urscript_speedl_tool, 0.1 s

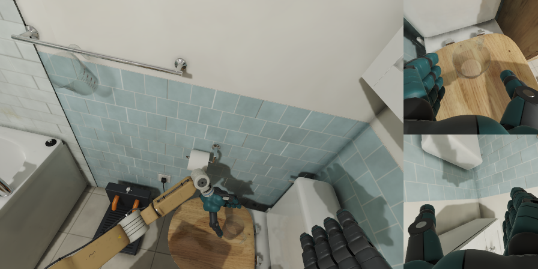R 345 355 53, 57 47 67, -69 -16 71, 156, tips 0 -96 181, 43 93 184, 14 93 184, -14 93 184, -43 93 184. L 264 941 377, 59 75 -30, -45 -1 -89, 132, tips 0 80 180, 43 -77 183, 14 -77 183, -14 -77 183, -43 -77 183. Camera 1067, 11 71 70, 99 -15 0

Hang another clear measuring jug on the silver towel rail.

speedl(in_tool([0.000, 0.000, 0.000, 0.00, 0.00, 0.00]), a=5) # right
rq_move(0) # right
set_thumb([0.000, 0.000, 0.000]) # right
set_index([0.000, 0.000, 0.000]) # right
set_middle([0.000, 0.000, 0.000]) # right
set_ring([0.000, 0.000, 0.000]) # right
set_little([0.000, 0.000, 0.000]) # right
speedl(in_tool([-0.001, -0.008, 0.137, 0.00, 0.00, 0.00]), a=5) # left
rq_move(40) # left
set_thumb([0.000, 0.000, 0.000]) # left
set_index([0.000, 0.000, 0.000]) # left
set_middle([0.000, 0.000, 0.000]) # left
set_ring([0.000, 0.000, 0.000]) # left
set_little([0.000, 0.000, 0.000]) # left
